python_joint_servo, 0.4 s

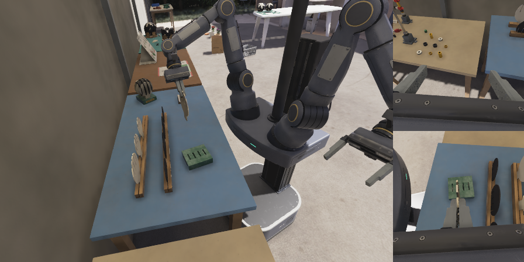R joints -4 5 -17 105 25 71 76, 400 -195 282, 10 65 -75, 99 -15 0, 2. L joints 59 -16 -42 132 54 74 35, 190 429 247, 88 -6 -47, -13 -98 -13, 110. Torso joints 483. Base. Camera 717 562 694, -35 -71 -61, -87 49 -7
right.servo_j([-0.077, 0.093, -0.297, 1.825, 0.433, 1.237, 1.334])
right.gripper.move(0.002)
left.servo_j([1.029, -0.285, -0.729, 2.295, 0.949, 1.297, 0.604])
left.gripper.move(0.110)
torso.move(0.483)
base.move(0.000, 0.000, 0.000)

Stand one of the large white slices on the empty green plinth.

right.servo_j([-0.213, 0.208, -0.177, 1.968, 0.515, 0.915, 1.430])
right.gripper.move(0.000)
left.servo_j([1.029, -0.285, -0.730, 2.295, 0.949, 1.298, 0.603])
